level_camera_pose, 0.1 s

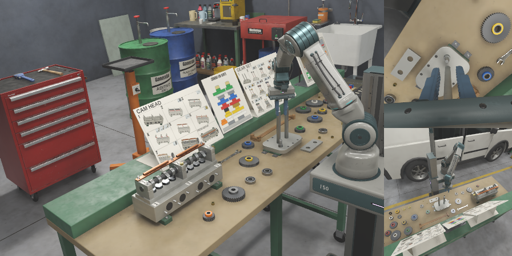R 350 683 1675, -1 100 -1, -100 -1 -3, 25. Base. Camera 906, -4 40 92, 100 9 0
R588671669499600499400499497025 B500500500

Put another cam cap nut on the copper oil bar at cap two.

R601673678500600500401500487025
